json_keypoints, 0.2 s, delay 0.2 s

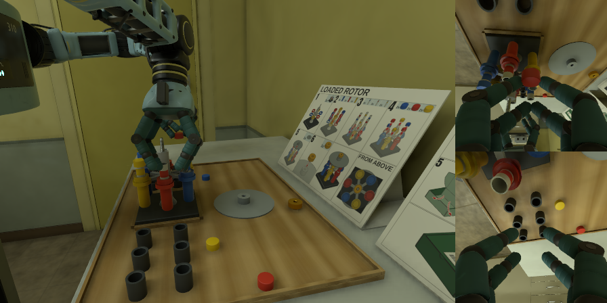R 432 -212 163, -10 -34 -94, 97 -23 -2, 30, tips 18 -23 131, 19 23 131, -19 22 131, -19 -22 131. L 456 -7 179, 4 -52 -85, 100 7 1, 18, tips 18 17 130, 19 -18 130, -19 -7 128, -19 7 128. Base. Camera 449 -638 301, 19 94 -28, 98 -21 -3
{"right": {"points": [443.7, -172.0, 275.1, 407.9, -206.8, 163.2, 456.2, -218.1, 162.3], "thumb": [18.3, -23.0, 131.1], "index": [18.6, 22.8, 131.1], "middle": [-18.6, 22.3, 131.0], "ring": [-18.6, -21.9, 130.6]}, "left": {"points": [450.9, 56.3, 281.1, 475.3, -5.4, 179.2, 437.3, -8.0, 178.8], "thumb": [18.5, 16.7, 130.5], "index": [18.6, -17.6, 130.4], "middle": [-18.6, -6.5, 128.0], "ring": [-18.6, 7.0, 128.0]}, "base": [0.0, 0.0, 0.000]}

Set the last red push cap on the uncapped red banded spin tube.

{"right": {"points": [505.9, -260.9, 240.6, 477.3, -295.8, 126.7, 526.4, -300.6, 126.5], "thumb": [18.3, -22.9, 131.5], "index": [18.6, 23.0, 131.5], "middle": [-18.6, 22.1, 131.2], "ring": [-18.6, -22.1, 130.6]}, "left": {"points": [415.4, 16.4, 279.1, 427.7, -47.0, 177.3, 404.5, -47.1, 177.2], "thumb": [18.5, 10.3, 127.9], "index": [18.6, -6.1, 126.5], "middle": [-18.6, -3.7, 126.8], "ring": [-18.6, 4.2, 126.7]}}
